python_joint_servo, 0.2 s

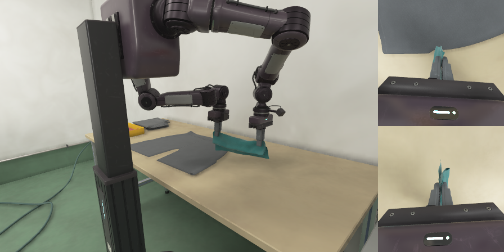R joints 75 42 -107 91 -64 -10 42, 449 -215 136, -3 0 -100, -99 -10 3, 4. L joints 14 1 -48 86 47 -103 -83, 422 20 137, -4 7 -100, 99 13 -3, 3. Torso joints 916. Base. Camera -323 -789 455, 56 79 -24, 81 -59 -5
right.servo_j([1.315, 0.738, -1.870, 1.589, -1.121, -0.177, 0.733])
right.gripper.move(0.004)
left.servo_j([0.246, 0.021, -0.834, 1.500, 0.825, -1.802, -1.451])
left.gripper.move(0.003)
torso.move(0.916)
base.move(0.000, 0.000, 0.000)

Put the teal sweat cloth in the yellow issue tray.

right.servo_j([1.316, 0.738, -1.870, 1.589, -1.122, -0.178, 0.734])
right.gripper.move(0.002)
left.servo_j([0.246, 0.021, -0.834, 1.501, 0.825, -1.802, -1.451])
left.gripper.move(0.001)
base.move(-0.014, 0.054, 0.004)
